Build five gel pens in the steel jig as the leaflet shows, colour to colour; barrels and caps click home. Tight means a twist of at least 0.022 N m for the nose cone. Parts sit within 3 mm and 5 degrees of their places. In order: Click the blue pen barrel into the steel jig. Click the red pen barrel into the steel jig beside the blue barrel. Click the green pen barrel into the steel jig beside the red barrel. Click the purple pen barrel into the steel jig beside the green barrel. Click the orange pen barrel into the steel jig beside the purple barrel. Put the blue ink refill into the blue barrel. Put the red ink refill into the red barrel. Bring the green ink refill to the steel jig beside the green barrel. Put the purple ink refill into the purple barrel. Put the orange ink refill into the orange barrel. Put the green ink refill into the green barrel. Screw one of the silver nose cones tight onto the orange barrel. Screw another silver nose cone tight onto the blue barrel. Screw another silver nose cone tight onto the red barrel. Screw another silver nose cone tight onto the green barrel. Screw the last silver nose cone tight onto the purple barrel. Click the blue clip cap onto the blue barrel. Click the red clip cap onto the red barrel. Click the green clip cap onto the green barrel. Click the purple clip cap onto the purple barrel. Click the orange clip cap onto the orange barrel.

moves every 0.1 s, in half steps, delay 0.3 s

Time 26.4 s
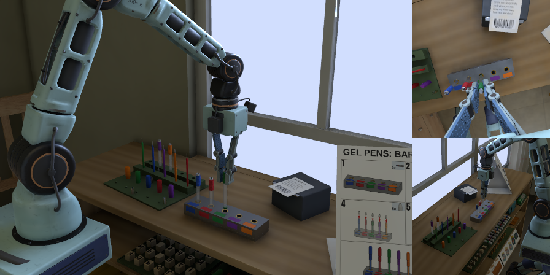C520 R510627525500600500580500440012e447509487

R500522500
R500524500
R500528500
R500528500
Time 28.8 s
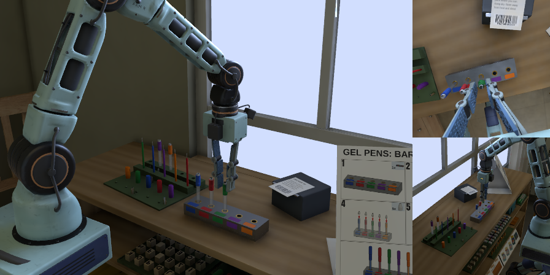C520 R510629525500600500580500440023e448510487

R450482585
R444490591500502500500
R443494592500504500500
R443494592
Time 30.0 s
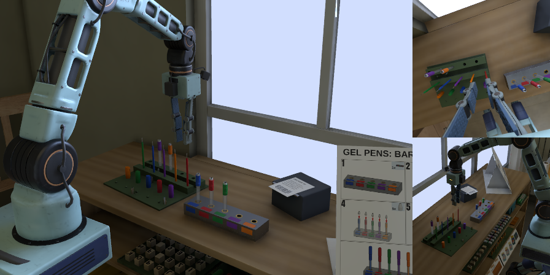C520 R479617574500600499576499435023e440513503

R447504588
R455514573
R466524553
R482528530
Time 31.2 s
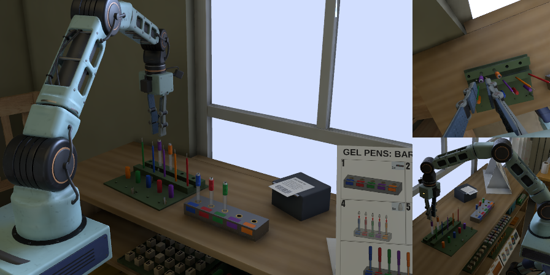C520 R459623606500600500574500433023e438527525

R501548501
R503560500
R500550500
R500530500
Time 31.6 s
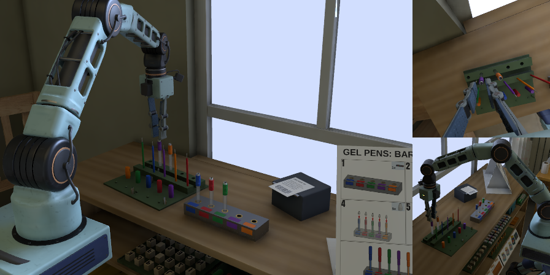C520 R460627607500600500574500433023e438528526

R500512500
hold
hold
R500500500500500500477
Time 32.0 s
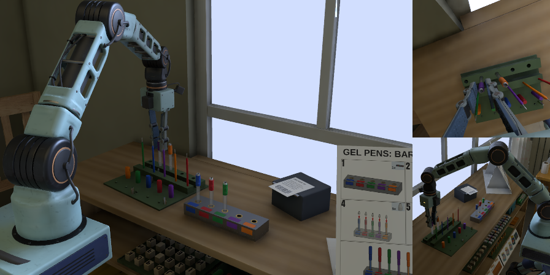C520 R460636607500600500574500433023e439531529

hold
hold
hold
hold
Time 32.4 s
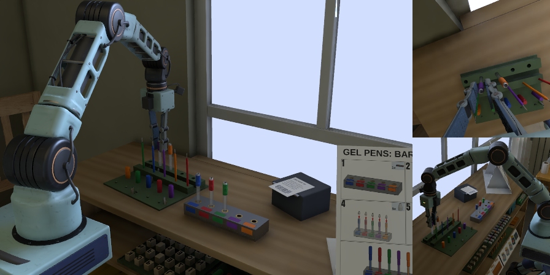C520 R460636606500600500574500433016e439531529

hold
hold
hold
R500490500
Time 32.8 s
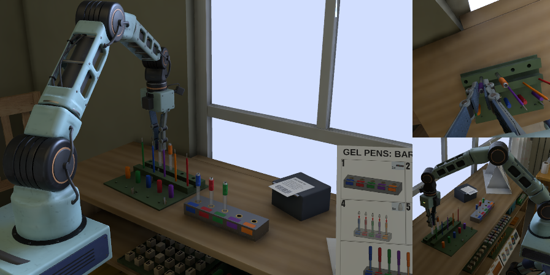C520 R460636607500600500574500433012e439531529

R500478500
R500458500
R500438500
R500416500
R500402500
R500398500
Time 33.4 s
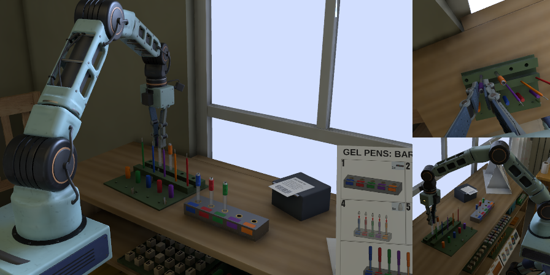C520 R460632607500600500574500433012e439529527

R500404497
R508428486
R519450471
R537476447
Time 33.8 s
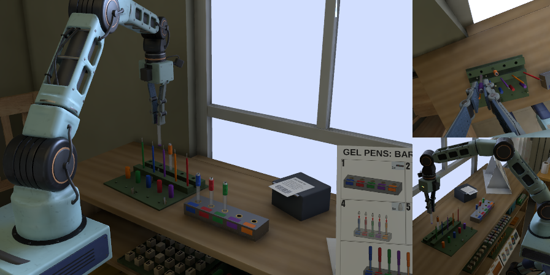C520 R460611607500600500574500433012e437525523

R550492426
R557498414
R560500411499498499500
R560500411499496499500
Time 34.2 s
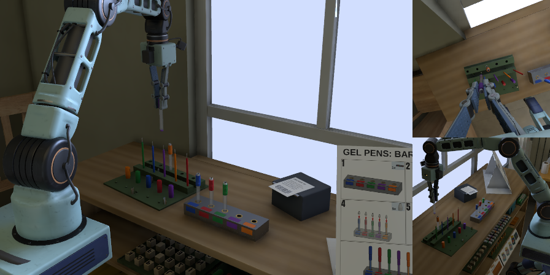C520 R464600600500600500575500433012e437520517

R561500409
R561500409499498501500
R561500409497498500500
R560502411499496499500
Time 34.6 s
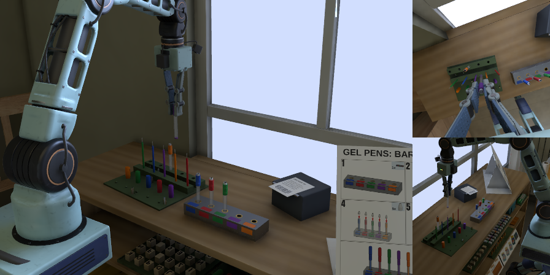C520 R477600581500600501575500434012e438512503

R560504411
R560504408500498500500
R561504409499498501500
R560506411499496499500
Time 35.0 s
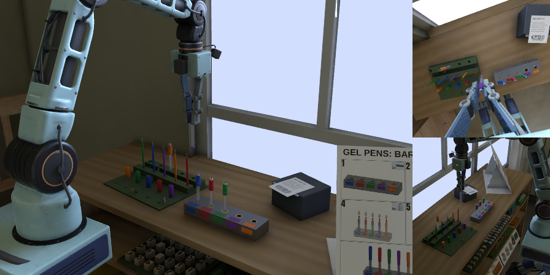C520 R490600562500600500577500436012e438508493

R560508411499496499500
R560508408
R558510412
R552520422499498499500
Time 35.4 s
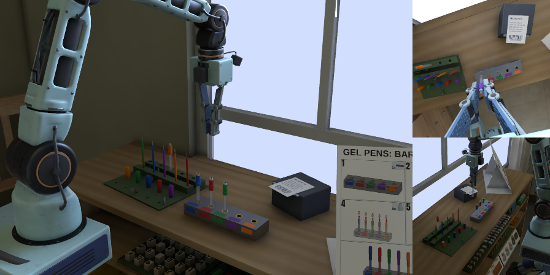C520 R503601542500600501578501438012e439507486

R541532439
R526548464
R511562486
R501578499
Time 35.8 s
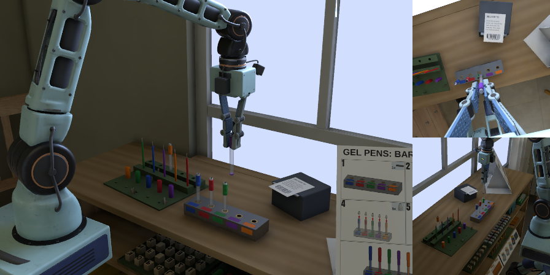C520 R516604523500600501579501439012e442507483

R500582500
R500564500
R500538500
R499516501
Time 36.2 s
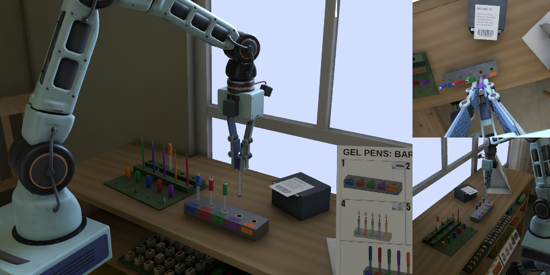C520 R519617518500600500579500439012e447509484

hold
hold
hold
R500504500
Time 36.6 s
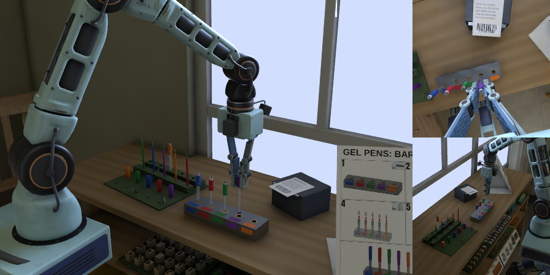C520 R519627518500600500579500439012e451511487

R500510500
R500516500
R500518500
R500520500
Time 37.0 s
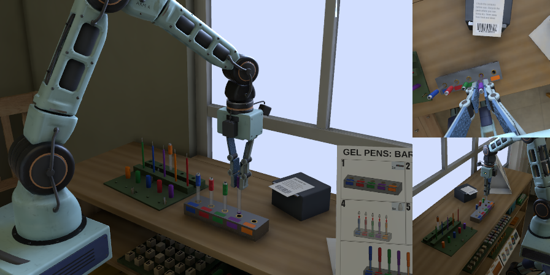C520 R519627518500600500579500439012e451511487

R500522500
R500530500
R500540500
R499550499
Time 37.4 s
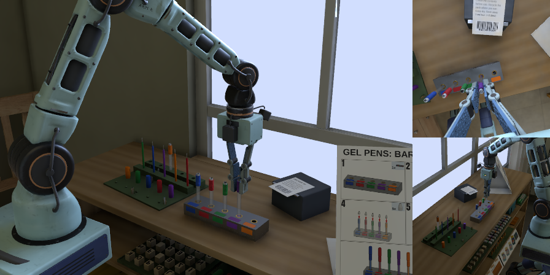C520 R519630518500600500579500439012e452511488

R496556496
R493554496
R497532497
R497514497
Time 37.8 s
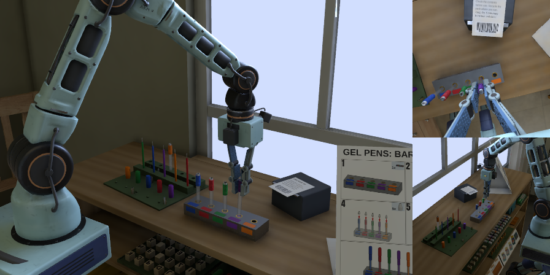C520 R520633519501600502579500439012e453512488

hold
hold
R499504499
R500498500
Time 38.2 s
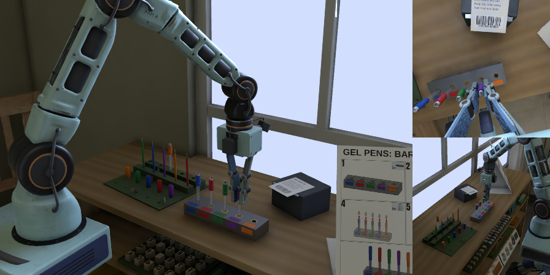C520 R519638518501600501579500439011e455513489

R500496500
R500496500499500501512
hold
hold
hold
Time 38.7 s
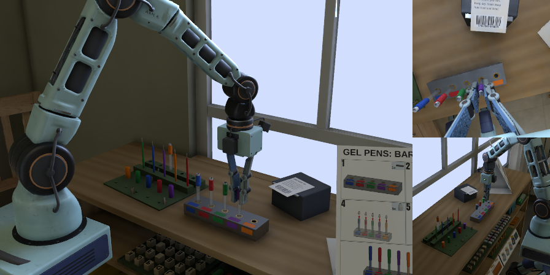C520 R519638518501600500579500439011e455514489

R500498500
R500488500
R500474500
R500452500
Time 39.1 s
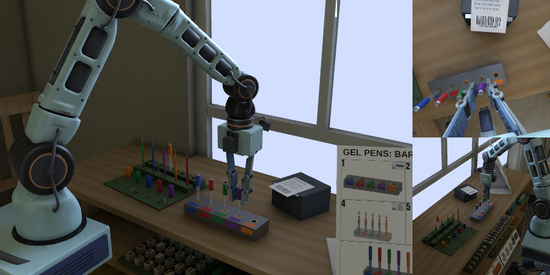C520 R519637518500600500579500439023e455513490

R497434503
R488436516
R477448536
R462466563
